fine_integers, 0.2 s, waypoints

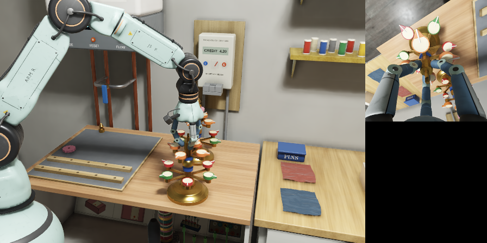R 286 -430 193, 7 1 -100, 85 52 7, 22, tips 0 -19 147, 17 10 148, -17 10 146. Base. Camera -695 -660 676, 90 23 -38, 25 -97 0
28632,-43013,19330,15021,26893,688,2247,0,-1863,14707,1664,989,14759,-1688,1021,14634,0,0,0

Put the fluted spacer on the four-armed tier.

28621,-42996,19350,15022,26896,698,3389,0,-2462,14652,2164,1237,14704,-2187,1270,14629,58,40,0
